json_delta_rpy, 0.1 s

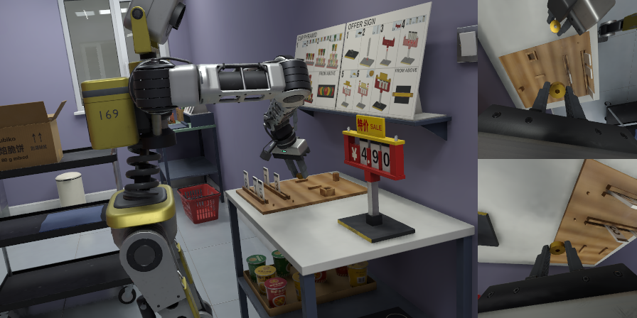R 453 125 122, 36 24 -90, -56 83 0, 29. L 469 250 252, 0 0 -100, -93 37 0, 29. Base. Camera 42 -1142 465, 17 96 -20, 98 -19 -11

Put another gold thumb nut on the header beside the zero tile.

{"right": {"position": {"x": -1.4, "y": -16.6, "z": 17.2}, "rotation": {"roll": -0.1, "pitch": 0.1, "yaw": -0.6}, "grip": 0.00}, "left": {"position": {"x": 6.4, "y": -18.8, "z": 12.2}, "rotation": {"roll": 0.0, "pitch": 0.1, "yaw": 3.7}, "grip": 0.17}}
